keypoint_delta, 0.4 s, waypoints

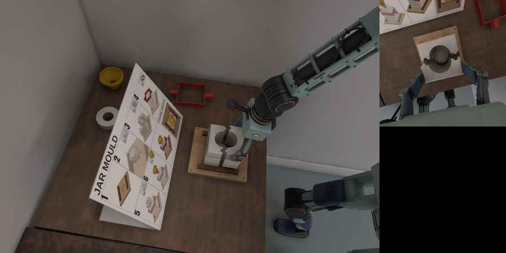R 184 772 408, -16 99 7, 15 -5 99, 103. Base. Camera 893, 4 86 51, 100 -4 0

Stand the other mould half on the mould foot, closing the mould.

R500506502502498504499503486 B500500500
